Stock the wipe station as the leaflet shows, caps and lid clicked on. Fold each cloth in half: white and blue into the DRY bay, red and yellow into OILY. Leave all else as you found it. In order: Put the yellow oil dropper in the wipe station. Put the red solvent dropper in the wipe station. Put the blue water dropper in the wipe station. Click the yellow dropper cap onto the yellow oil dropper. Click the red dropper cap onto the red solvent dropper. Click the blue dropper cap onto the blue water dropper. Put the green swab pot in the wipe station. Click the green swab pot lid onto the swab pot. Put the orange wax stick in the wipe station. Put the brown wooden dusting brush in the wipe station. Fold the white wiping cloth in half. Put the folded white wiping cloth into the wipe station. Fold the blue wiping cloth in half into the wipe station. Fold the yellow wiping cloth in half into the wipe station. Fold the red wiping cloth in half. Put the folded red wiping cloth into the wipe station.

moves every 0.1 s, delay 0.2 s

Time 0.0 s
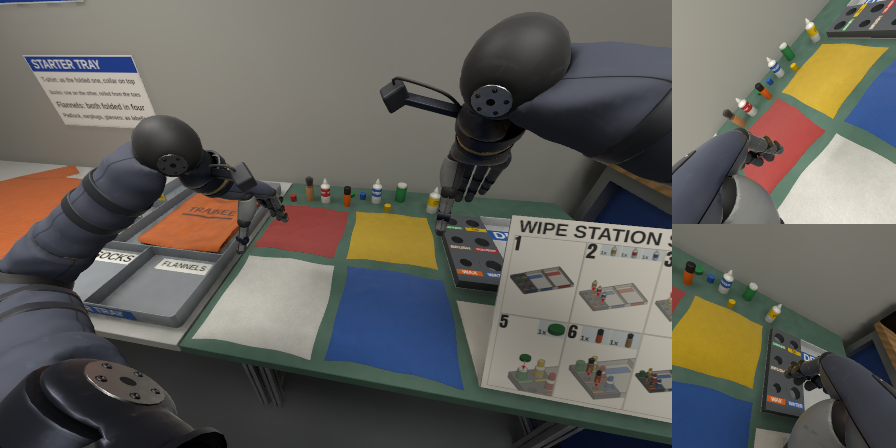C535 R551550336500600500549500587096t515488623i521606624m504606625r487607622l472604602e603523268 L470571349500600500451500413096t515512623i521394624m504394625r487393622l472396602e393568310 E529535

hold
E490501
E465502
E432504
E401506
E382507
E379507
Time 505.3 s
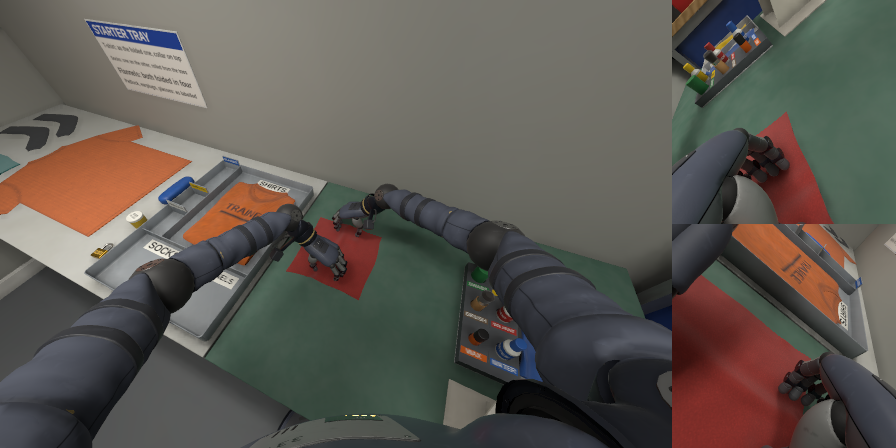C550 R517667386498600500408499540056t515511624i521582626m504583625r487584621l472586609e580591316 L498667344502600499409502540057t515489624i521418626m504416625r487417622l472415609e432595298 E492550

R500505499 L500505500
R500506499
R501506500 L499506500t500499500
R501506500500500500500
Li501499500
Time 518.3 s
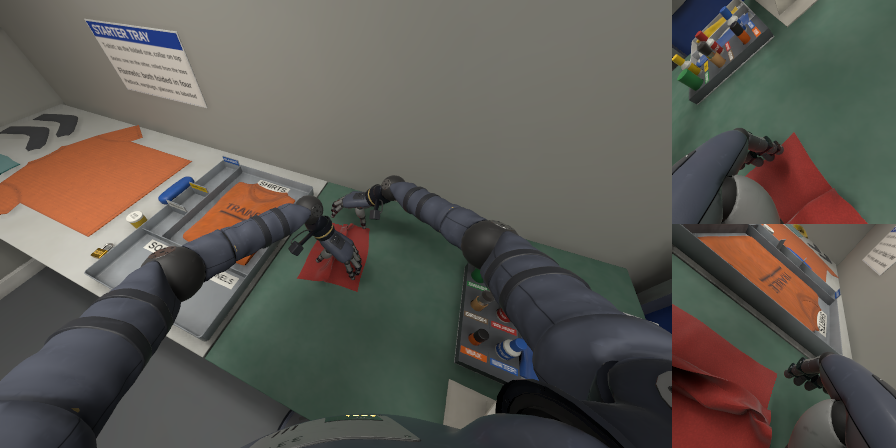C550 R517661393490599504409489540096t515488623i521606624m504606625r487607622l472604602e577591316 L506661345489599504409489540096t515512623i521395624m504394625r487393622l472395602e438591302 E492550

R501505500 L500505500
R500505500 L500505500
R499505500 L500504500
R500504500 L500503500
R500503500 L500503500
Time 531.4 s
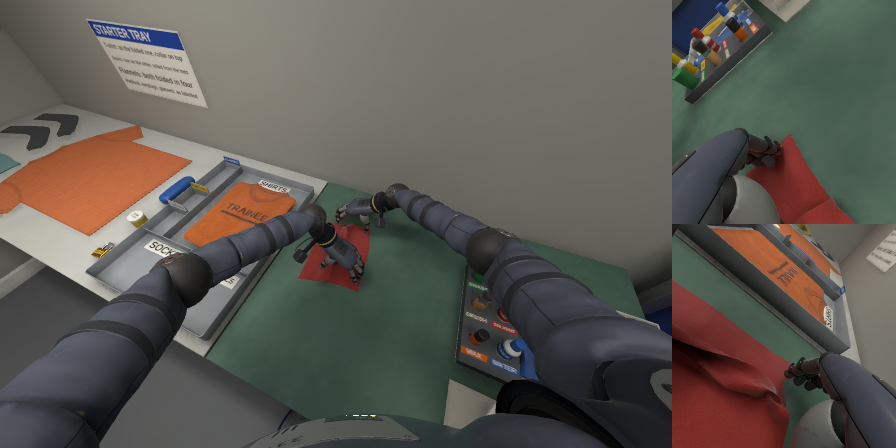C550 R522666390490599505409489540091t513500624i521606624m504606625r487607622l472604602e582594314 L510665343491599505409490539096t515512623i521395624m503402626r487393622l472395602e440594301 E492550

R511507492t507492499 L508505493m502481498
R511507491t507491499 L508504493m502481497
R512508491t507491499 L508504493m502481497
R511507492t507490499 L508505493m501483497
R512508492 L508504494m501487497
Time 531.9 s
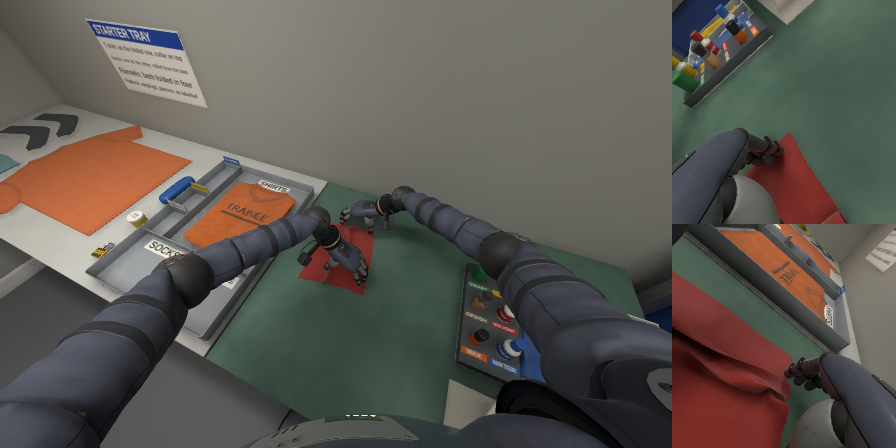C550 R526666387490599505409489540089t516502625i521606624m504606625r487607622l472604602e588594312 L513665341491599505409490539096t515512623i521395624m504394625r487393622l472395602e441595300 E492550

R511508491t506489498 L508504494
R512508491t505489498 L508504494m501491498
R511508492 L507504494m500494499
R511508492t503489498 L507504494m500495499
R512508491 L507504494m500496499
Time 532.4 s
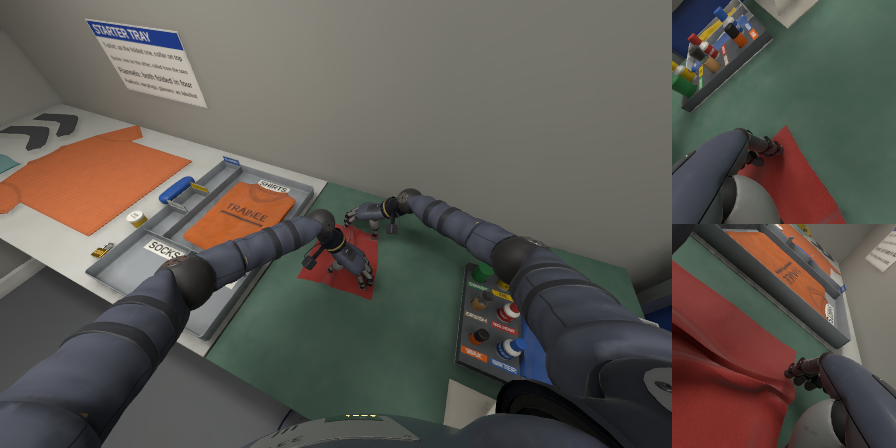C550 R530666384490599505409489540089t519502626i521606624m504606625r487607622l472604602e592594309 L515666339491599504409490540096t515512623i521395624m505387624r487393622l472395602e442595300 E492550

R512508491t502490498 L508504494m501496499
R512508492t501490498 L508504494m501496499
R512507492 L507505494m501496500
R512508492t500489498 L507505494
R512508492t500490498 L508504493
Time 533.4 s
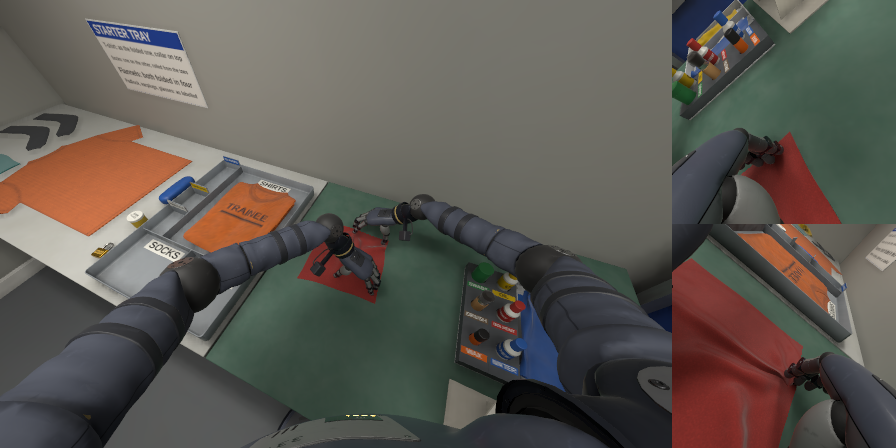C550 R538666379490599505409489540090t518501625i521606624m504606625r487607622l472604602e602594304 L521665335491599505409490539096t515512623i521395624m503397626r487393622l472395602e444596300 E492550

R508507495t501490499 L505505496m502488498
Rt502489499 Lm502489498
R506508497 L503504497
Lm501488498
hold
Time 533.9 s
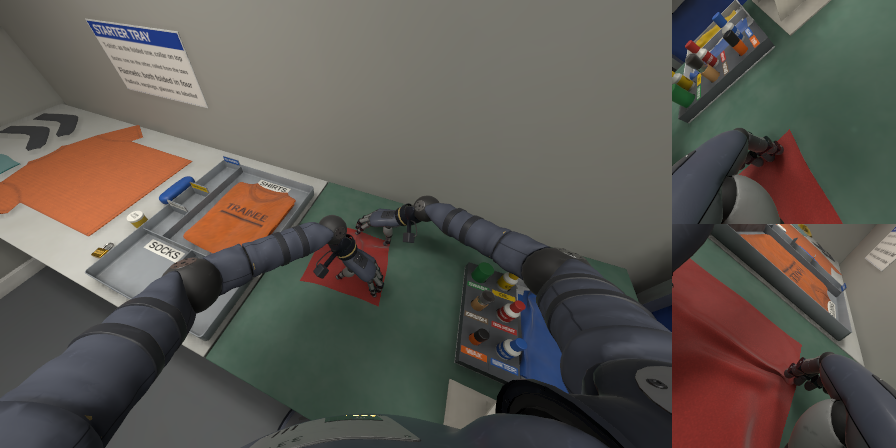C549 R539666378490599505409489540087t517504625i521606624m504606625r487607622l472604602e603594303 L522665334491599505409490540096t515512623i521395624m505394625r487393622l472395602e444596300 E492550

hold
Lm500491499
R504508497 L502504498m500492499
hold
hold
Lm500493499
hold
Lm500494499
hold
hold
Lm500494499
Lm500495499
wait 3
Lm501495499
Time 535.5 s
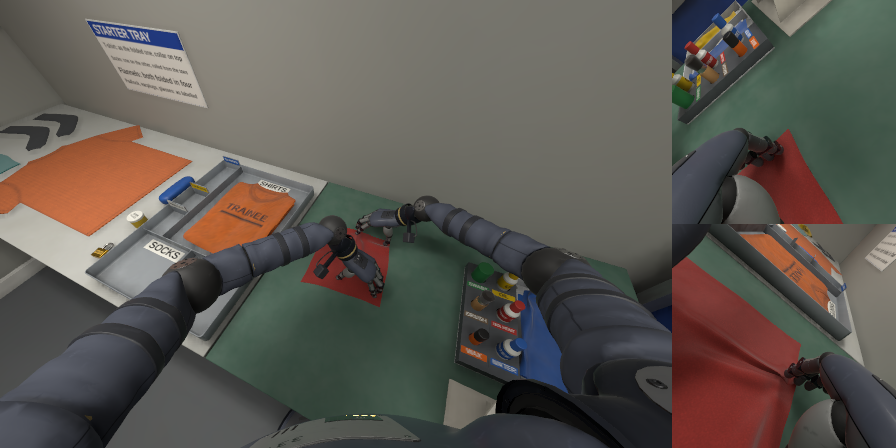C549 R539666378490599505409489540087t517504625i521606624m504606625r487607622l472604602e603594304 L522666333491599505409490540096t515512623i521395624m504393625r487393622l472395602e444596300 E492550

hold
hold
hold
Lm501496500
hold
hold
hold
hold
hold
Lm500496500
hold
Lm500497500
hold
hold
hold
Lm501497500
hold
hold
hold
hold
hold
hold
Lm501497501
hold
hold
hold
hold
Lm501497499
hold
hold
hold
hold
Lm500497500
hold
hold
hold
hold
hold
Lm501497500
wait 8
Lm501497501
hold
hold
hold
hold
hold
Lm501496499
hold
hold
hold
hold
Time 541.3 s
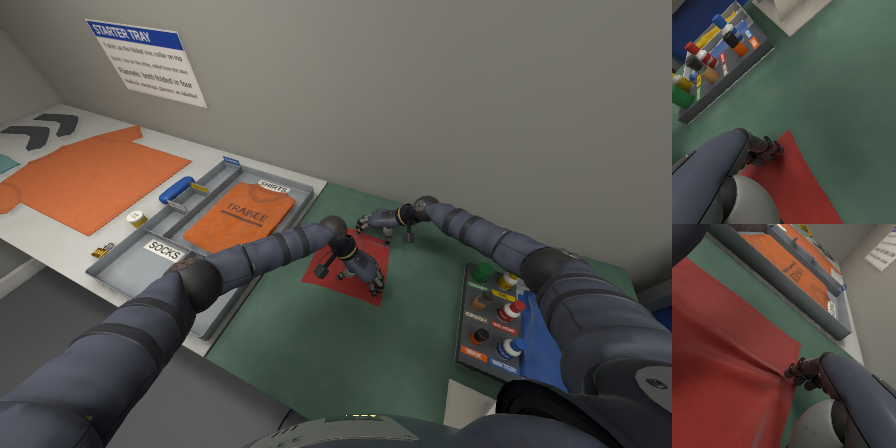C549 R539666378490599505409489540087t517504625i521606624m504606625r487607622l472604602e603594304 L522665333491600505409490540096t515512623i521395624m504394626r487393622l472395602e444597300 E492550

hold
hold
Lm500497500
hold
hold
hold
hold
hold
Lm501497500
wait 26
Lm501498500
hold
hold
hold
hold
hold
hold
hold
hold
hold
Lm501497500
hold
hold
hold
hold
hold
hold
hold
hold
hold
hold
hold
hold
Lm500497501
hold
hold
hold
hold
R505508497 Lm501496499
hold
hold
hold
hold
R505507497500500501500
R506507496501500502500
R508506496501500504500
R510507495501500504500
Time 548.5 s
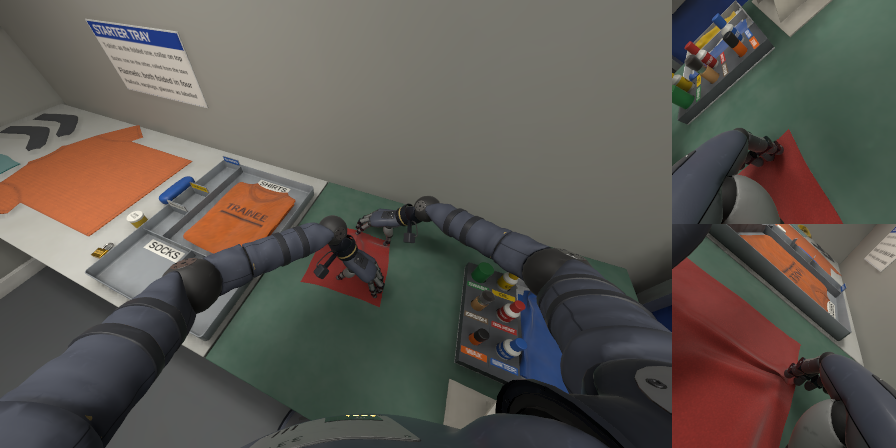C550 R540666377489599505409488540087t517504625i521606624m504606625r487607622l472604602e603594303 L522665333491600505409490540096t515512623i521395624m504393625r487393622l472395602e444596300 E492550

R510508495
R511508495500500501500
R512508495
R512508495 Lm501497500
R512508495
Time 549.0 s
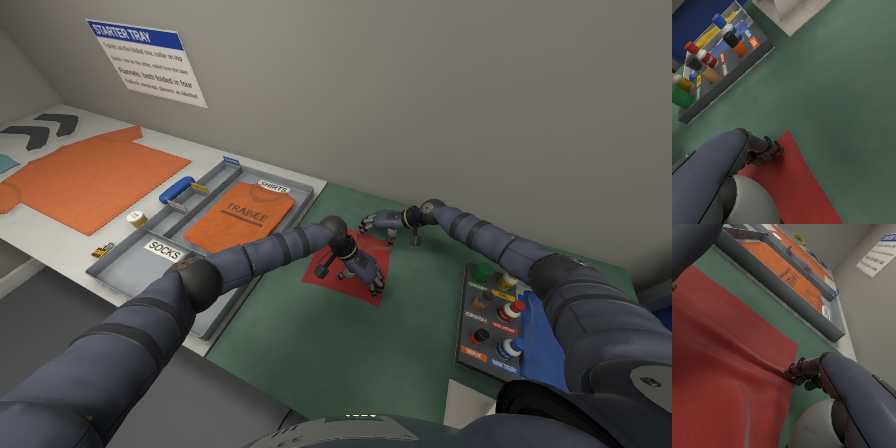C549 R543665376485599507410484540085t518506625i521606624m504606625r487607622l472604602e606595300 L522665333491600505409490540096t515512623i521395624m504393625r487393622l472395602e444596300 E492550

R512508496
R512508496
R512508496
R511507496 Lm500498500
R509507496
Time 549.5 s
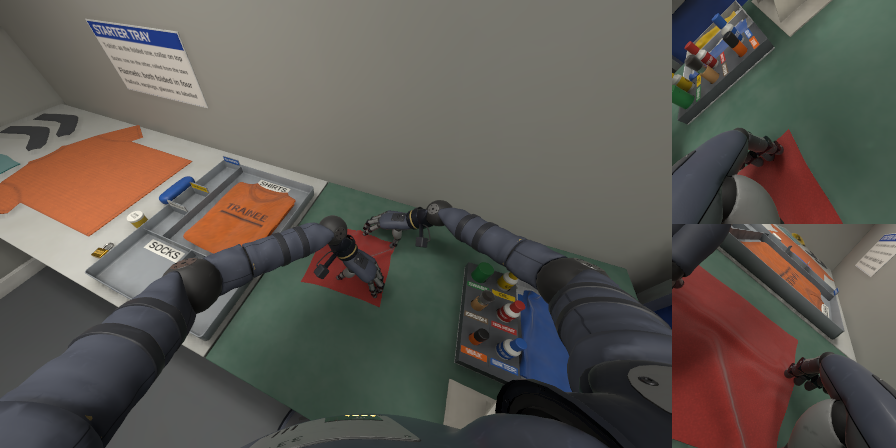C549 R546665375485599507410484540085t520506625i521606624m504606625r487607622l472604602e608595299 L522665333491600505409490540096t515512623i521395624m504393625r487393622l472395602e444596300 E492550

R508507497
R506507498
Lm501497500
R504507498
hold
Rt498487498
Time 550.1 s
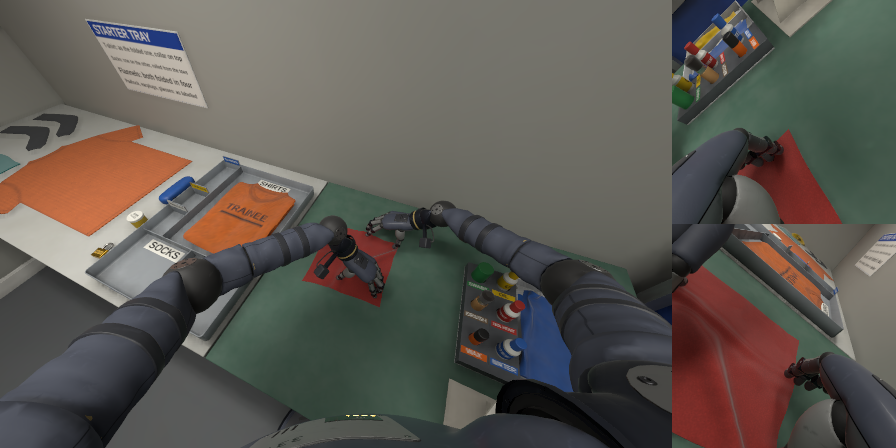C549 R547665375485599507410484540086t520505625i521606624m504606625r487607622l472604602e609595298 L522665333491599505409490540096t515512623i521395624m504394625r487393622l472395602e444596300 E492550

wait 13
R505507498t498487498
hold
Lm501497501
Rt497487499
hold
hold
hold
Lm501497499
hold
Rt497488498
hold
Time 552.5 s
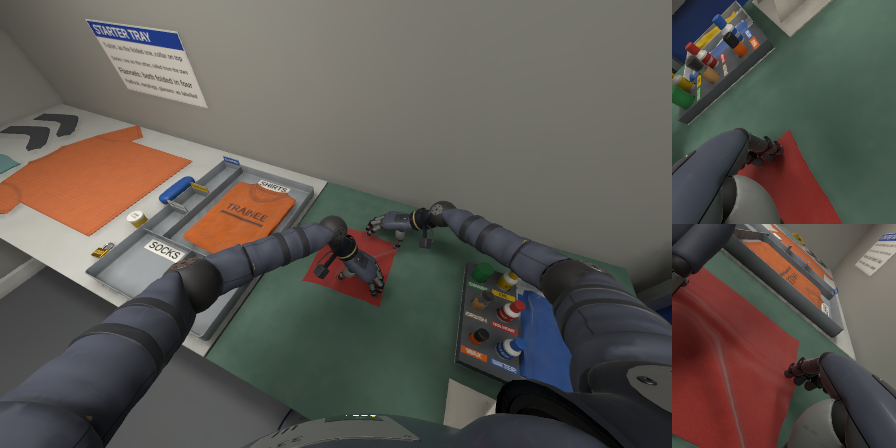C549 R547665375485599506410484540086t519505625i521606624m504606625r487607622l472604602e609595298 L522665333491600505409490540096t515512623i521395624m504394625r487393622l472395602e444596300 E492550

Lm501497500
hold
R504507499
hold
hold
hold
hold
hold
Rt496488498
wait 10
Rt496489499
Lm501497501
hold
hold
R506507499t495489498 Lm501497500
hold
hold
Lm501497499
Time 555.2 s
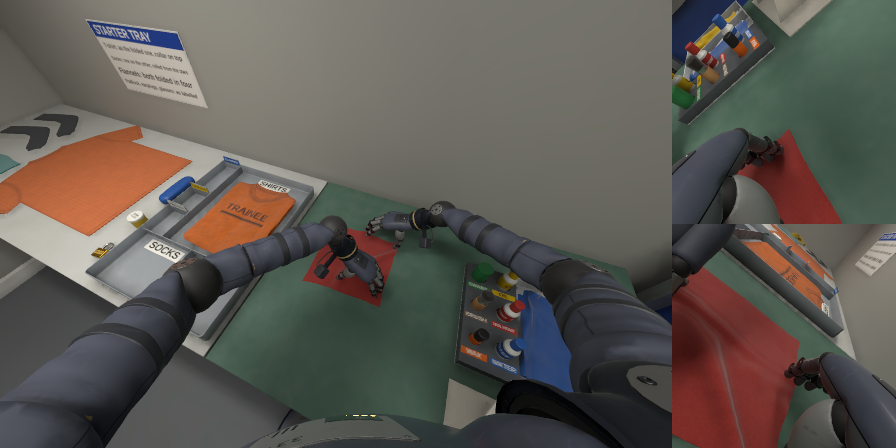C549 R548665375485599506410484540086t518505625i521606624m504606625r487607622l472604602e609595298 L522665333491600505409490540096t515512623i521395624m504394626r487393622l472395602e444596300 E492550

hold
hold
hold
R504507499
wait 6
Rt495489498
hold
hold
hold
Lm501497501
hold
hold
Rt495489499
hold
Lm501497499
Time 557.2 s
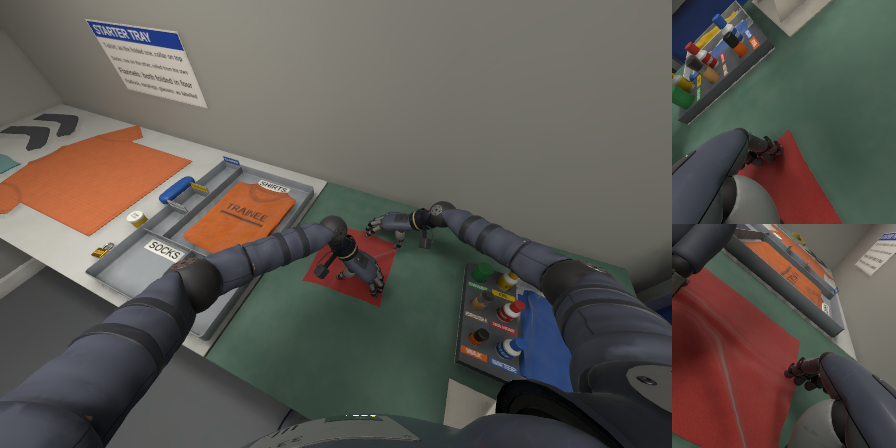C549 R547665374485599506410484540087t518505624i521606624m504606625r487607622l472604602e609595298 L522665333491600505409490540096t515512623i521395624m504394626r487393622l472395602e444596300 E492550

hold
hold
hold
Rt494489498
hold
hold
hold
hold
hold
hold
hold
hold
Lm502497501
hold
hold
hold
hold
hold
Lm501497499
hold
hold
hold
Lm501497500
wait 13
R505504500t496505502i500488502m500493500r500493500l500495503 L501502499t500494501i500506501m500506500r500507500l500505503
R505500500t497510501i500483502m500488500r500488500l500491505 L501499499t500489501i500512501m500512500r500512500l501509505
R504497500t498509500i500485501m500488500r500488500 L500496500t500487501i500513501m500512500r500512500
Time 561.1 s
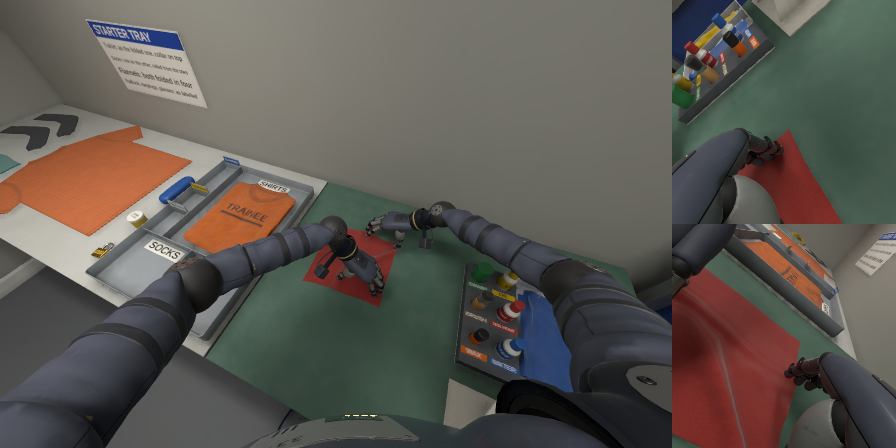C549 R547665374485599506410484540087t517504624i521606624m504606625r487607622l472604602e609595298 L522665333491599505409490540096t515512623i521395624m504394625r487393622l472395602e444596300 E492550

R500493501t499503499i500489500m500488500r500489500l501491504 L499493501t500487500i500511500m500513500r500512500l501509504
R496491500t500502499i500490500m500488500r500488500l501490503 L497493501t500488500i500511500m500512500r500512500l500510503
R493492501t500505500i500489500m500488500r500488500l501489502 L496494501500500499500t500487500i500511500m500512500r500512500l500511502
R492496502500500498500t500501500i500490500m500488500r500488500l500489501 L496496501t500487500i500511500m500512500r500512500l500511501
R491499502499500497500t500501500i500495500m500495500r500495500l500495500 L496498502499500498500t500497500i500500499m500501500r500505500l500505500
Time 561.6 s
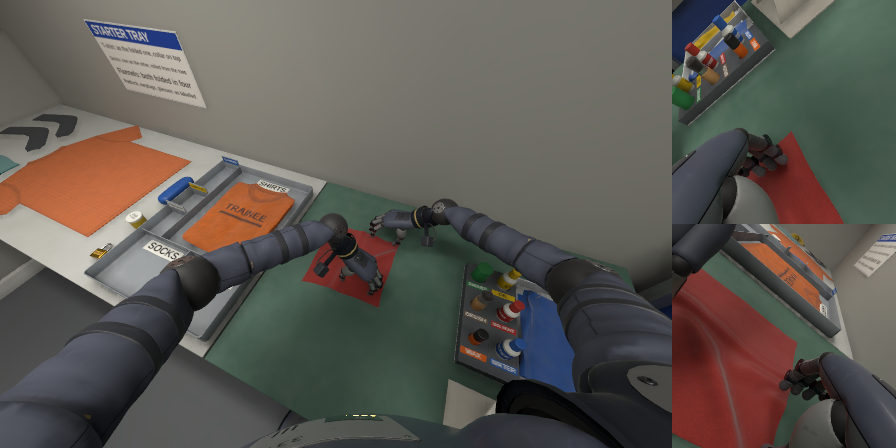C550 R547662374485599506410484540057t515513625i521583626m504587625r487588622l473589609e610593297 L521663333490599505409489540065t515493624i521414626m504412625r487413622l473411609e442595300 E492550

R490500503499500498500t500502500i500497500m500495500r500495500l500496500 L495500503t500489499i500505500m500502500r500504500l500504500
R490501502499500498500m500496500r500496500l500496500 L495501502499500498500t500498500i500504500m500505500r500503500l500504500
R491501502499500498500t500500499i500498500m500499500 L495501502499500498500t500497500i500505500m500505500
R491500502499500498500t500506499i500496499m500497499r500498500 L495500502m500505500
R491501502499500498500t500501500i500500499m500499500 L495500501499500499500t500492499i500504499m500501500
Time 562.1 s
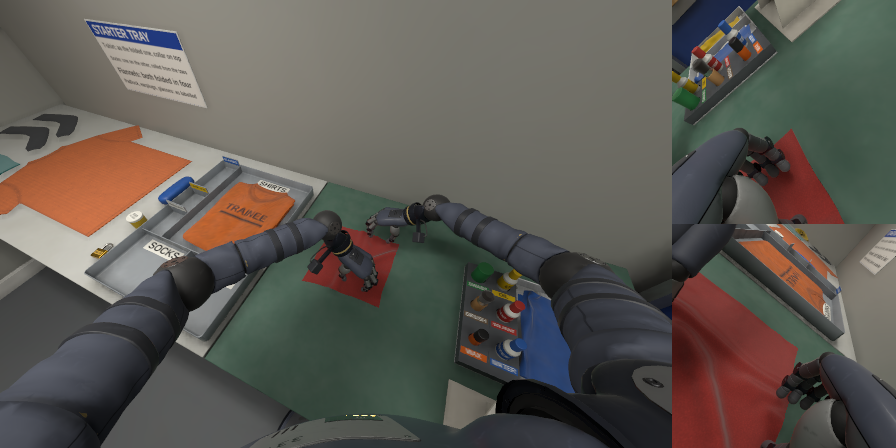C550 R542662375489599505409488540044t515517625i521576626m504577625r487577622l473579609e607593301 L519662334493600503409493540044t515481624i521423625m504421625r487423622l473421609e440596299 E492550

R490500502499500498500i500501500 L495501501499500498500t500501500i501500500
R490500503500500498500 L495501502499500498500t500501500i500500501m500501500
R490500503500500498500t500499500 L495500502499500498500
R491501502499500498500 L495500502
R491501502499500498500 L495501502500500499500t500501500
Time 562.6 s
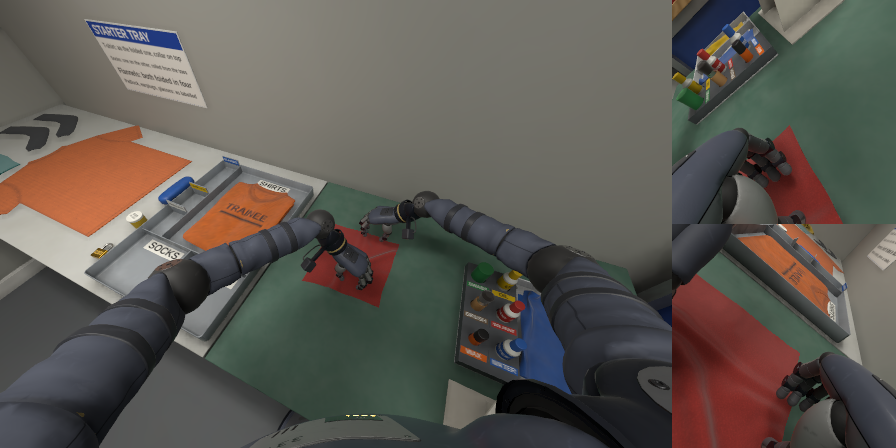C550 R537662377493600503409492540042t515518625i521575626m504576625r487576622l473578609e603592304 L516662335496600501409496540042t515481624i521424626m504424625r487424622l473422609e438596299 E492550

R491501502499500498500 L495501502499500498500i500500499
R490500502499500498500 L495501502499500498500
R490501502499500498500 L495501502499500498500
R491502502499500497500e492496507 L495502502499500498500
R493504502 L496504501
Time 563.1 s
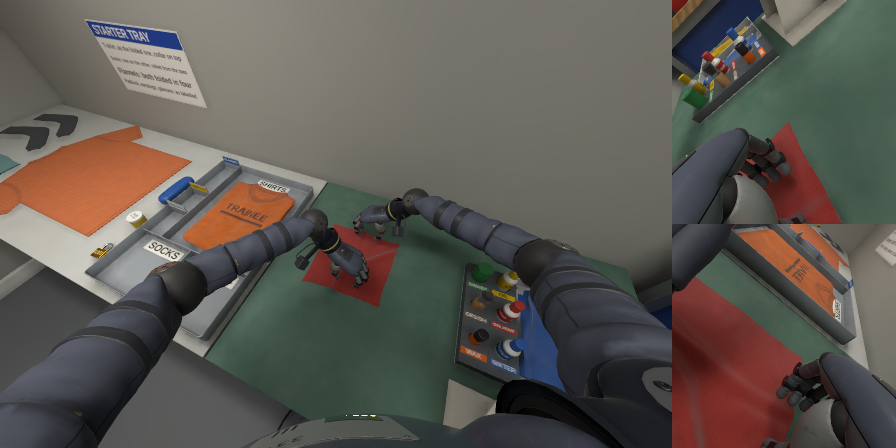C550 R532663378497600501409497540042t515518624i521575626m504576625r487576622l473578609e598592307 L514663336500600500409500540042t515482624i521425625m504425625r487424622l473422609e436597298 E492550

R495506501 L497506501
R498507500 L498507501
R499506500 L500506500
R500505500 L501505499
R500504500 L500503500
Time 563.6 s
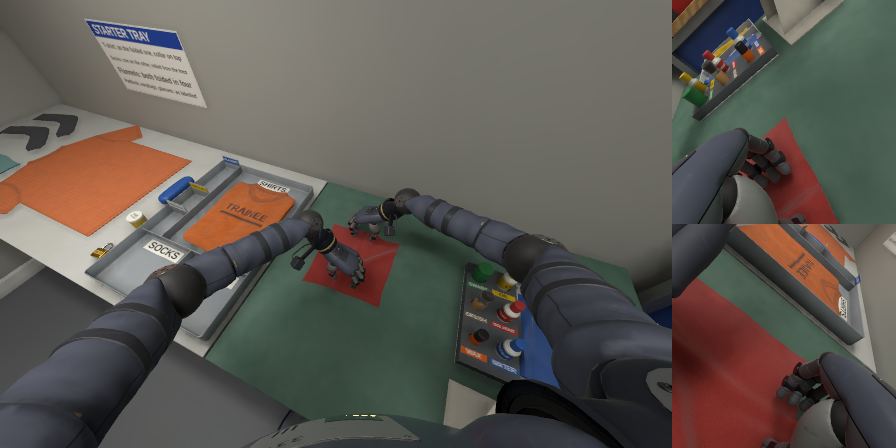C550 R530665379499600500408499540042t515518624i521575626m504575625r487576622l473578609e595593309 L512665337501600499409501540042t515482624i521424625m504425625r487424622l473422609e437598297 E492550

hold
L500500500
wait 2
R500501500 L500501499
R500502500 L500502499
R500504499 L500504500
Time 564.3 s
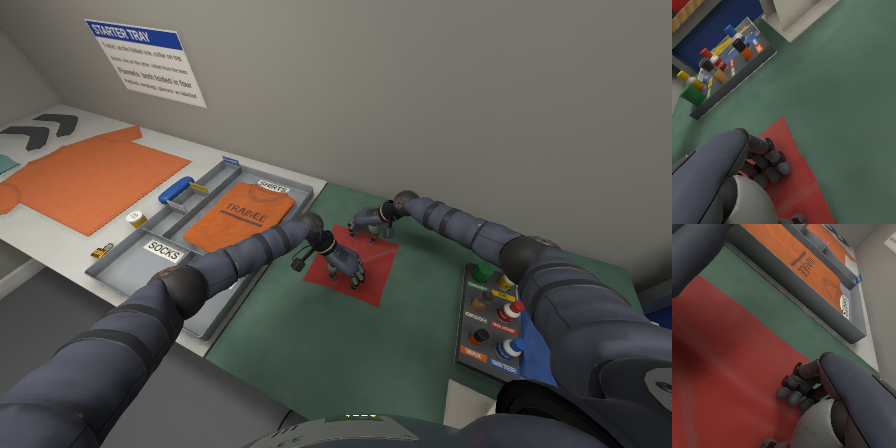C550 R529667379499600500408499540043t515518624i521575626m504575625r487576622l473578609e594593309 L512667337501600499409501540042t515482624i521424625m504425625r487424622l473422609e437599297 E492550

L500504500
L500505500
R500505500
L499504500i500499501m500499501
Lt500499501
Ri500501500m500501500 L499503501
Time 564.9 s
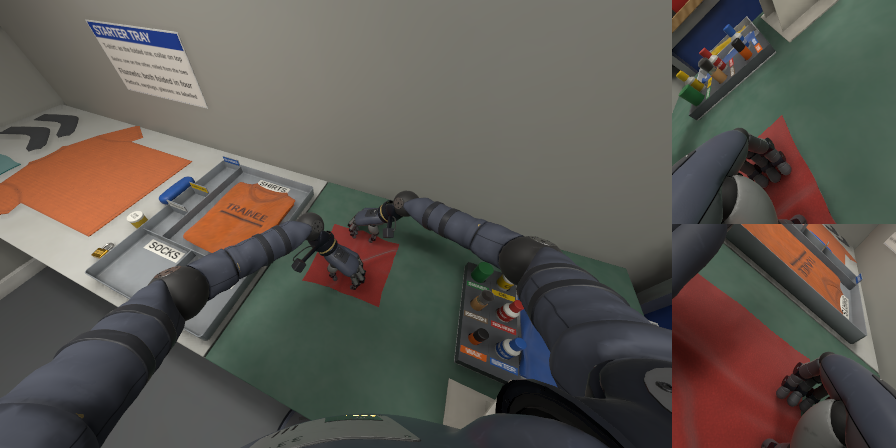C549 R529667379499600501409499540043t515518624i521575626m504575625r487576622l473578609e594593310 L512667337501600500409501540043t515482624i521425625m504425625r487424622l473422609e438599297 E492550

hold
Rm501501500 Lm500499500
L500504500m500499500
hold
Rt500505500i500495500m500495500r500495500l500496500 Lt500494500i500506500m500505500r500505500l500505500
hold
Ri500495500r500495500l500496500 L500503500m500505500r500505500l500505500
Ri500497500m499496500r500497500l500496500 Lt500491498i500506499m500502499r500507500l500506500
